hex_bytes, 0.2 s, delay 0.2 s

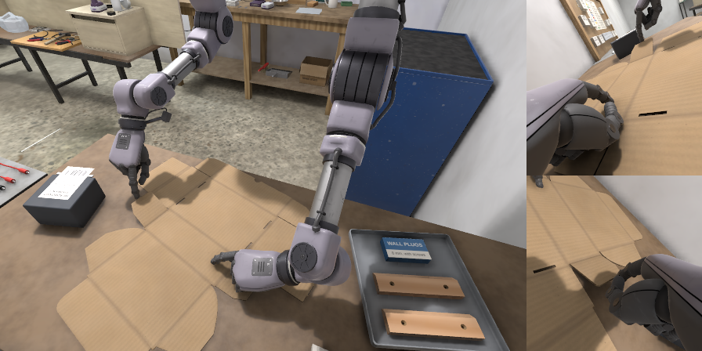R -327 515 528, 0 100 5, -18 5 -98, 0, tips 33 78 95, 26 107 122, 5 40 64, -11 37 59, -27 36 54. L -46 577 288, -33 92 19, 94 34 -2, 0, tips 32 -77 95, 27 -112 120, 5 -40 64, -11 -38 59, -27 -36 54. Base. Camera 561, 1 69 73, 100 -1 0

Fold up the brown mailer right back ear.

7BE7E779C7A583E778FFF800800800800800800800800800800800800800800800800800800800800800FFF8077EE7FF7FF81D7F9800800800800800800800800800800800800
